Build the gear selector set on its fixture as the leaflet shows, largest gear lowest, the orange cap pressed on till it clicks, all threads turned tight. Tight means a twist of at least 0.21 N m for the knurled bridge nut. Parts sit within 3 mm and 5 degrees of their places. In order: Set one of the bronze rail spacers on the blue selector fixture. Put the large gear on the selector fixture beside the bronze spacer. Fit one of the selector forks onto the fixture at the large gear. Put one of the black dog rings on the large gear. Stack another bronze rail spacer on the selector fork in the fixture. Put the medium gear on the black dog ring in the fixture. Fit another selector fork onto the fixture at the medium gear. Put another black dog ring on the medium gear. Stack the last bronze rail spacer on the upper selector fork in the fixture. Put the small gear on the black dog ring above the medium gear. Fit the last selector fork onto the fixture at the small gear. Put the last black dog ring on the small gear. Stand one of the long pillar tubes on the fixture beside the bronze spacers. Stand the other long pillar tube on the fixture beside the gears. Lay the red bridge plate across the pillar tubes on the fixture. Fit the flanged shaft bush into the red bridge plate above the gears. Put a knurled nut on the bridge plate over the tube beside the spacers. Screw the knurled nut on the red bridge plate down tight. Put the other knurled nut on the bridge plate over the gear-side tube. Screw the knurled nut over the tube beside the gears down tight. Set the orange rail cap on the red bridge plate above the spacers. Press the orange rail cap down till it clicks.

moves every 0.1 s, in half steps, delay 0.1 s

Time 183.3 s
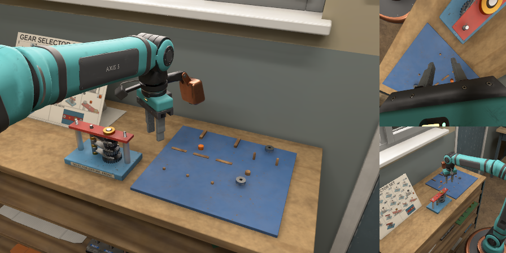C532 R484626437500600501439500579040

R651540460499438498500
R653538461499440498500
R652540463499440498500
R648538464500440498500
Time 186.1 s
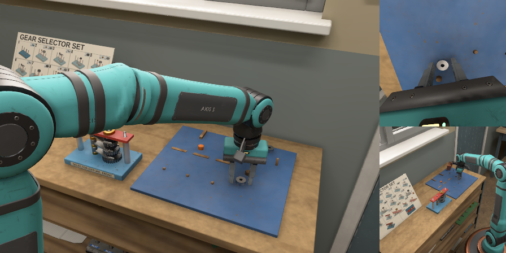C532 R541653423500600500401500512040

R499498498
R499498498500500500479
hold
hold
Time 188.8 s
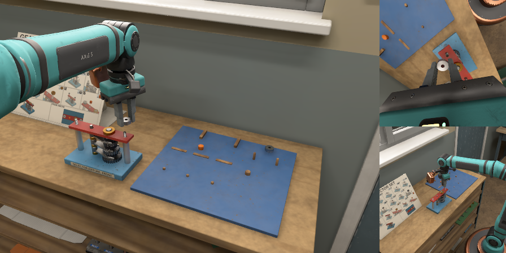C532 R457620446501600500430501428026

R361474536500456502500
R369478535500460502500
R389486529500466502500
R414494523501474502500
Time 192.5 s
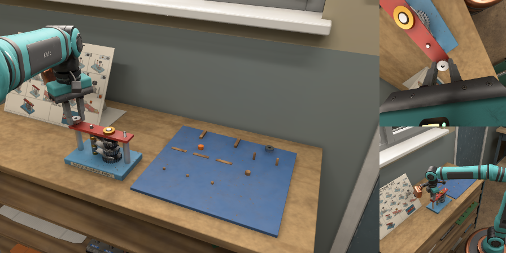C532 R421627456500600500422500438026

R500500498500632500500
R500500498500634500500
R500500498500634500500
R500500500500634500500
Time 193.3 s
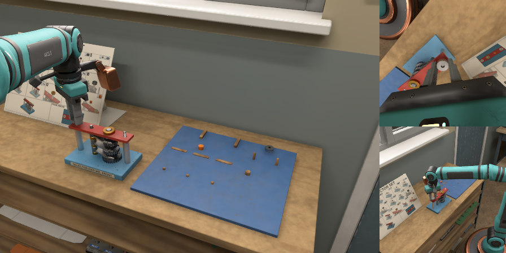C532 R421627456500600500442500582026

R502500499500632500500
R502500499500634500500
R502500499500634500500
R502500499500634500500
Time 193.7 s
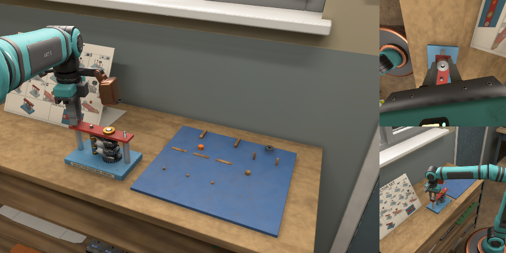C532 R421627456500600500519500598026

R502500499500634500500
R502500499500630500500
R502500499500610500500
R502500499500584500510
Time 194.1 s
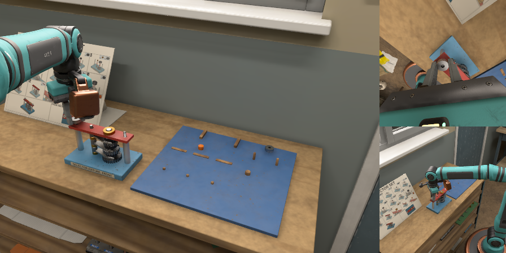C532 R421627456500600500584500555026

R502500499500550500508
hold
R501498496
R499498496500496500500
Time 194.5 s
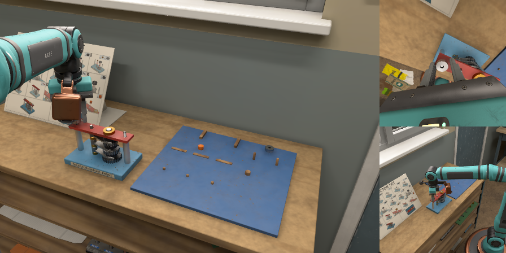C532 R422627456500600500596500527034

R499498498500476500500
R498498500500448500500
R498498500500414500500
R500498498500388500500
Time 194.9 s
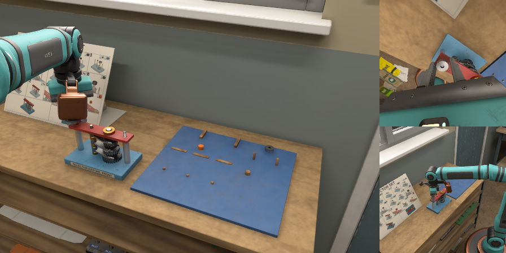C532 R421627456500600500589500545034

R500498498500372500500
R500496498500368498500
R500496498500368498500
R499496498502368500500
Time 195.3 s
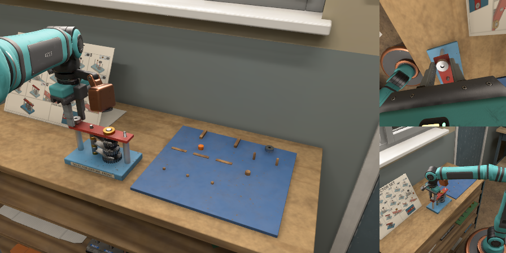C532 R421627456500600500534500594034

R500498498500368500500
R500498498500368500500
R500498498500368500500
R500498498500368500500
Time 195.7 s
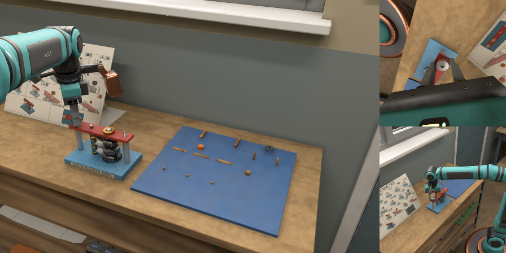C532 R421627456501600500455501589034

R500498498502368500500
R500498498502368500500
R501498496500368500500
R501498496500368500500
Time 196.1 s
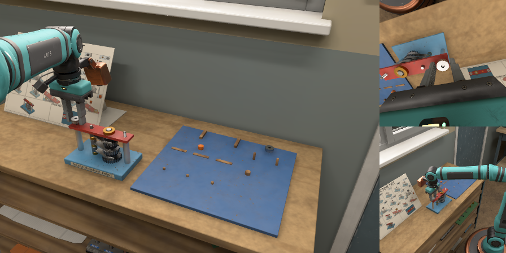C532 R421627456500600500404500529034

R500498498500368500500
R500498498500368502500
R500498498500368500500
R500498498500368500500
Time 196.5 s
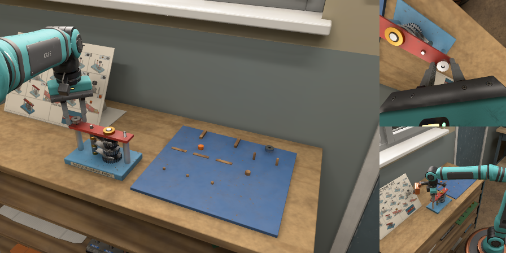C532 R421627456500600500413500451034

R499498498500366500500
R500498498498366500500
R500498500498368500500
R500498500498368500500
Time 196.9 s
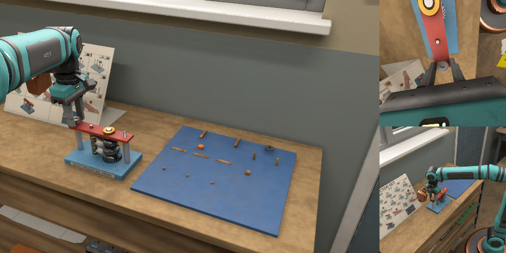C532 R421627456501600500476500403034

R500498498500368502500
R500498498500368502500
R500498498500368500500
R500496498500368500500
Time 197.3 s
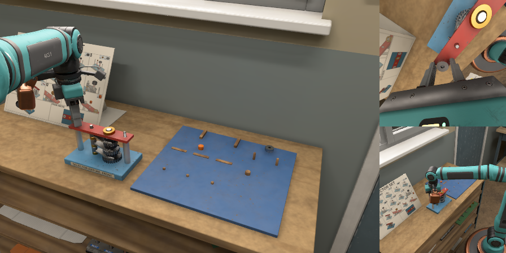C532 R421627456500600500554500416034

R499498498498380500500
R500498498498400500486
R500498498500434500500
R500498498500466500500
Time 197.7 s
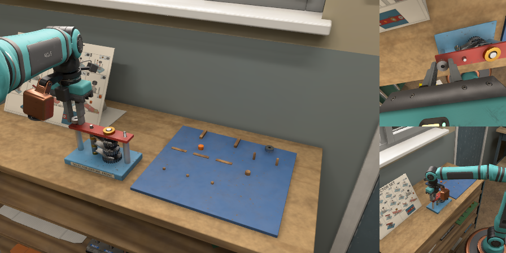C532 R421627456500600500595500470027

hold
R500498498500498498492
hold
hold
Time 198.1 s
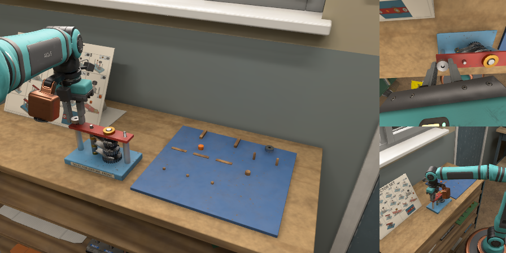C532 R421627456500600500598500479027

R500498498500504500500
R500498498500524500500
R500498498500552500500
R500498498500586500500
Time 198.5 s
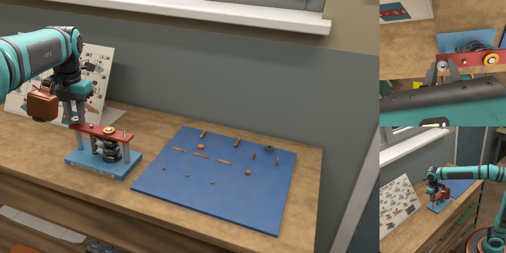C532 R421627456500600500596500472027

R500498498500612500500
R500498498500626500500
R500498498500632500500
R500498498500632500500
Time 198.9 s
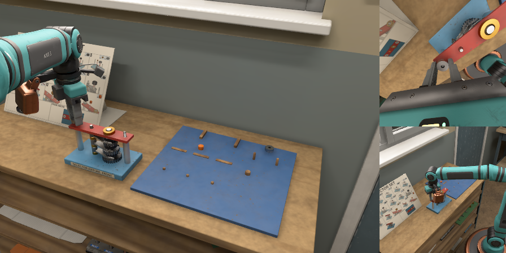C532 R421627456500600500558500419027

R500498498500632500500
R500498498500632500500
R500498498500632500500
R500498498500632500500
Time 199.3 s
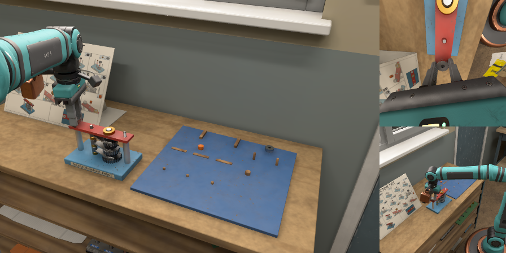C532 R421627456500600500481500402027

R500498498500632500500
R500498498502634500500
R500498498502634500500
R500498498500632498500
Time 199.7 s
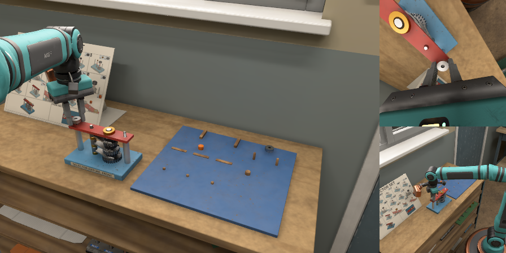C532 R421627456500600500416500446027

R500498498500632498500
R500498498500632500500
R500498498500632500500
R500498498500632500500
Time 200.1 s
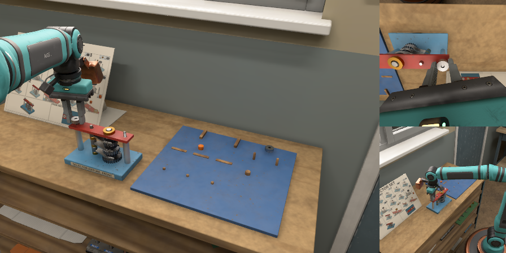C532 R421627456500600500403500524027

R500498498500632498500
R500498498500634498500
R500498498500632500500
R500498498500632500500
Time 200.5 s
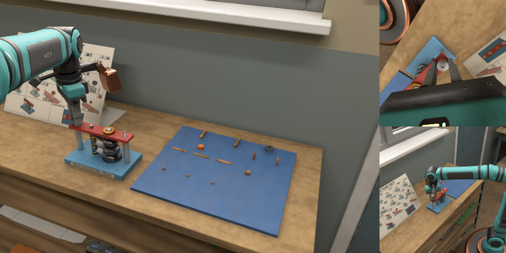C532 R421627456500600500451500587027

R500498498500632500500
R500498498500634500500
R500498498500634500500
R500498498500632500500
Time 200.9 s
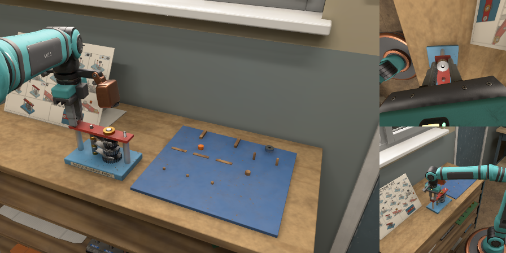C532 R421627456500600500529500596027

R500498498500632500500
R500498498500620500500
R500498498500600500510
R500498498500566500508
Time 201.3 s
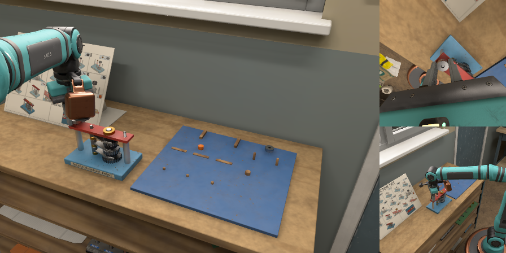C532 R421627456500600500588500548027

R500498498500534500500
hold
hold
R500498498500484500500
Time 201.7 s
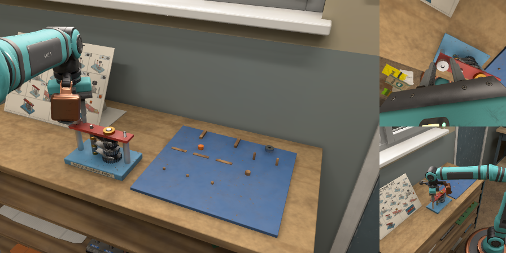C532 R421627456500600500596500527035

R500498498500460500500
R500498498500426500500
R500498498500398500500
R500498498500378500500
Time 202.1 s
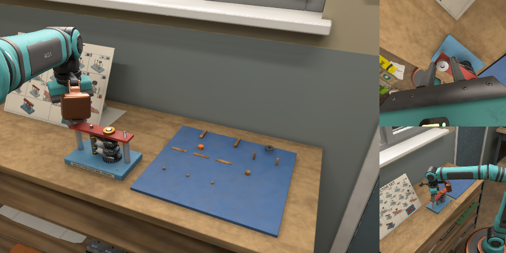C532 R421627456500600500585500553035

R500498498500370500500
R500498498500368500500
R499498498500368500500
R499498498500368500500
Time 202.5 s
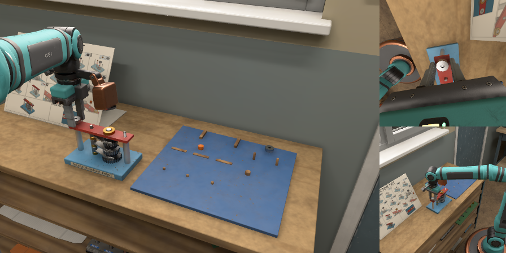C532 R421627456500600500522500597035

R499498498500366500500
R500496498502366500500
R500496498502368500500
R500496498502368500500
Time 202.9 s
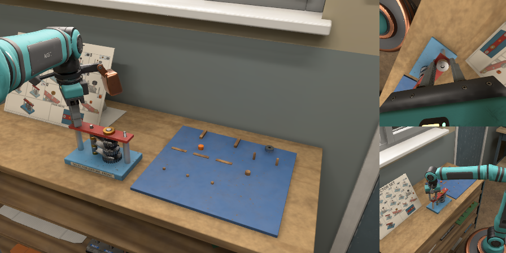C532 R421627456500600500444500583035

R500498498500368500500
R500498498500368500500
R500498498500368500500
R500498498500368500500
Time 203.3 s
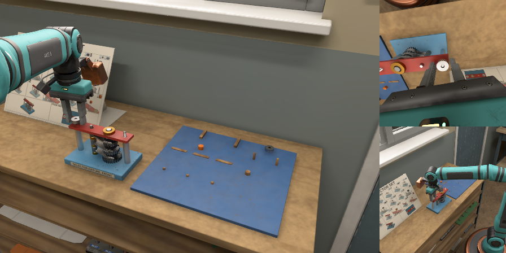C532 R421627456500600500401500517035

R500498498500368500500
R500498498500368500500
R500498498500368502500
R500498498500368502500
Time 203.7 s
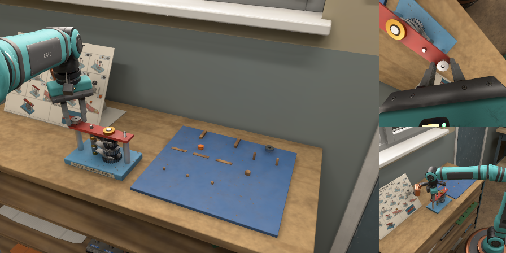C532 R421627456501600500420501440035

R500498498500368502500
R500498498500368500500
R500498498500368500500
R500498498500368500500
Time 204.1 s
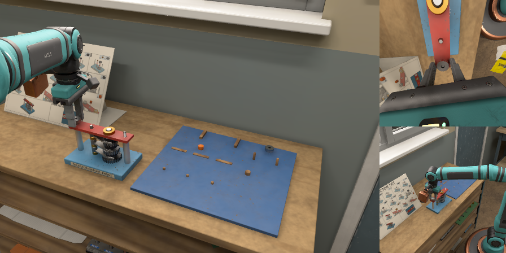C532 R421627456500600500488500401035

R500498498500368500500
R500498498500368500500
R500498498498368500500
R500498498498374500500
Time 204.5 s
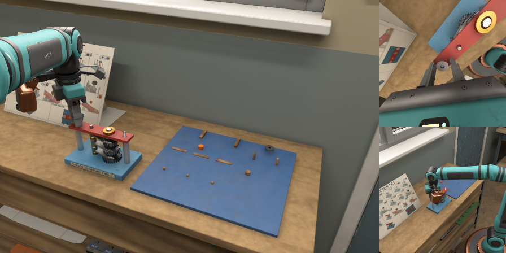C532 R421627456500600501563500423035

R500498498500392500500
R500498498500418500485
R500498498500452500500
hold
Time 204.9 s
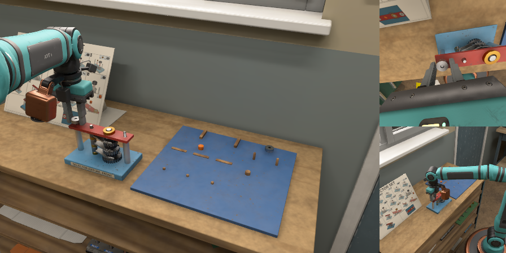C532 R421627456500600500597500475027

R500498498
hold
R500498498500502498492
hold
hold
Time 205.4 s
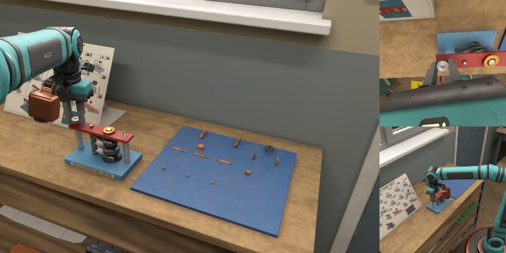C532 R421627456500600500598500479027

R500498498500524500500
R500498498500552500500
R500498498500588500500
R500498498500612500500
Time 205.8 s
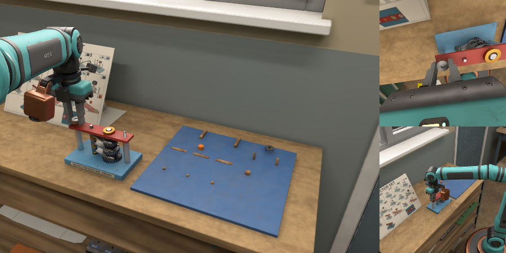C532 R421627456500600500592500462027

R500498498500626500500
R502498499500632500500
R502498499500632500500
R502498499500632500500
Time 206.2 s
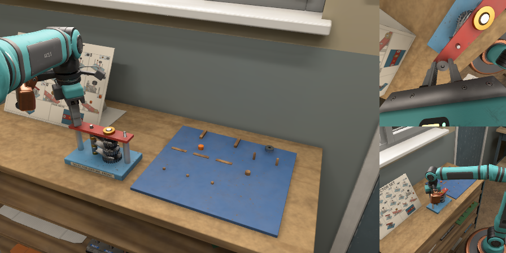C532 R421627456500600500540500409027

R500498498500632498500
R500498498502632499500
R500498498502634499500
R500498498502632500500
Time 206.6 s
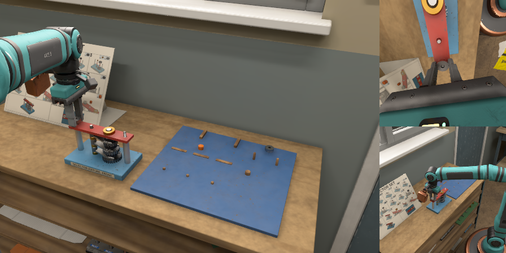C532 R421628456500600500462500408027

R500498498502632500500
R500498498500632500500
R500498498500634498500
R500498498500634498500
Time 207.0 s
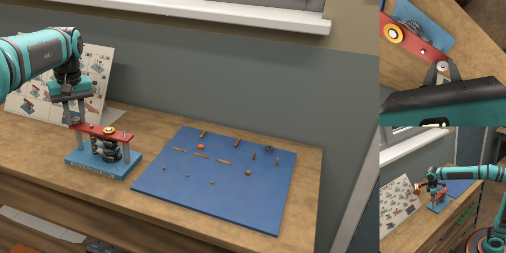C532 R421628456500600500407500464027

R500498498500632498500
R500498498500632500500
R500498498500632500500
R500498498500632498500
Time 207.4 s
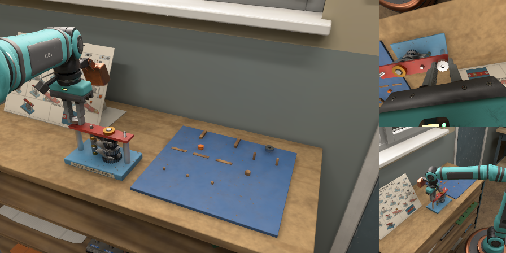C532 R421628456500600500410500543027

R500498498500632498500
R500498498500632498500
R500498498500632500500
R500498498500632500500
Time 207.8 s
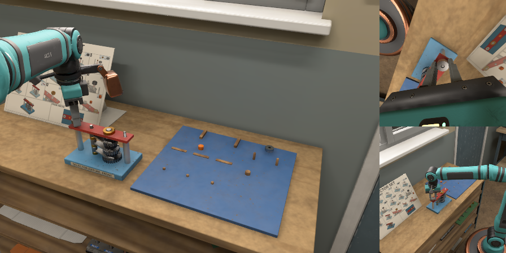C532 R421628456500600500469500595027

R500498498500632500500
R500498498500634500500
R500498498500634500500
R500498498500632500500
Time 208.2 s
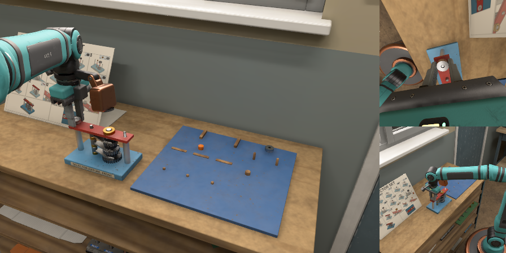C532 R421628456500600500548500588027

R500498498500620500500
R500498498500600500510
R500498498500568500508
hold
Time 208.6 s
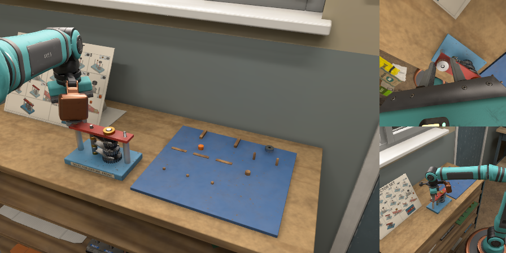C532 R421628456500600500593500536037

R500498498500496500500
R500498498500462500500
R500498498500426500500
R500498498500396500500
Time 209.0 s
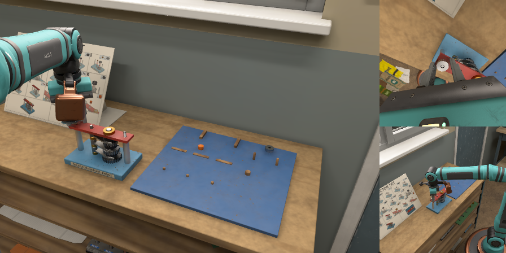C532 R421628456500600500592500540035

R500498498500376500500
R500498498500368500500
R499496498500368500500
R499496498500368500500
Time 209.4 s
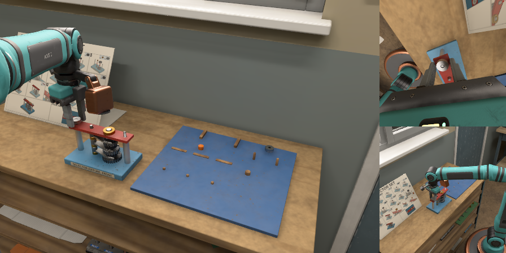C532 R421628456500600500541500591035

R499498498500368500500
R500498498500368500500
R500498498500368500500
R500498498502368500500
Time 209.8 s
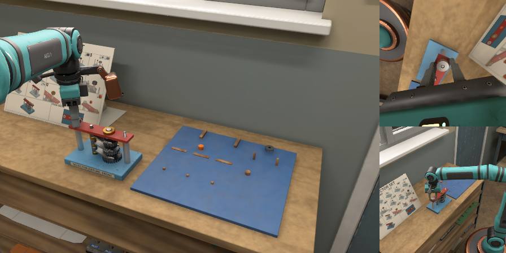C532 R421628456500600499462501593035

R500498498502368500500
R500498498500368500500
R500498498500368500500
R500498498500368500500
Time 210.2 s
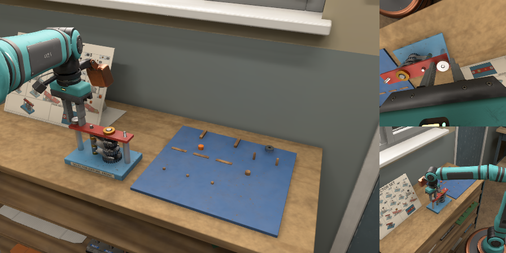C532 R421628456501600500407501537035

R500498498500368502500
R500496498500368500500
R500498498500368500500
R500498498500368500500
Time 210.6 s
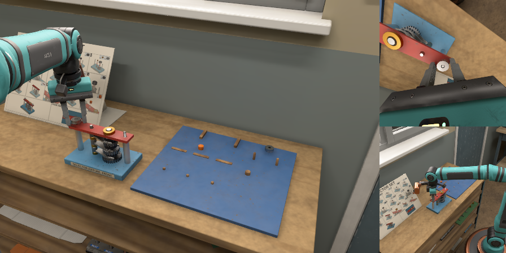C532 R421628456501600500409501458035

R500498498500368502500
R500498498500368502500
R500498498500368500500
R500498498500368500500
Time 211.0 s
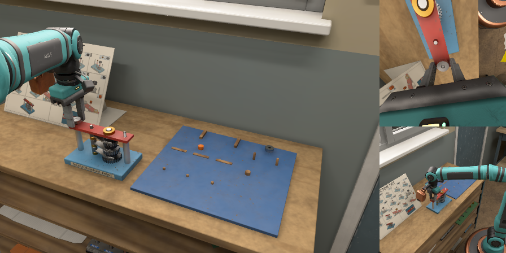C532 R421628456500600500468500405035

R500498498500366500500
R500498500498366500500
R500498498498368500500
R500496498498368500500
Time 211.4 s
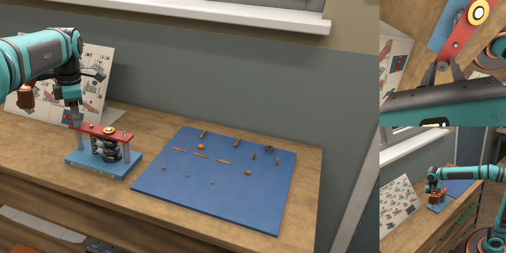C532 R421628456500600500547500412035

R500498498500374500500
R500498498500392500500
R499498498500418500486
R499498498500454500500
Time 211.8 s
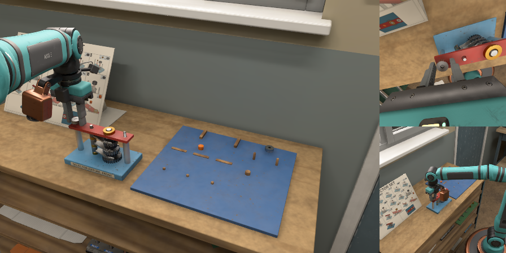C532 R421628456500600500594500466035

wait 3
R500498498500500500492
hold
hold
R500498498500524500500
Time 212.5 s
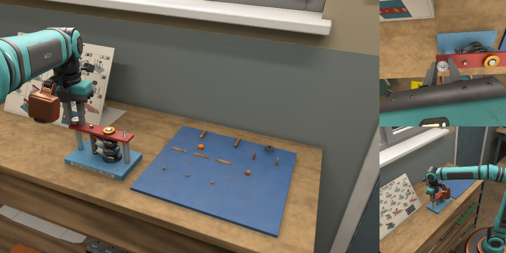C532 R421628456500600500598500479027

R500498498500552500500
R500498498500588500500
R500498498500612500500
R500498498500626500500
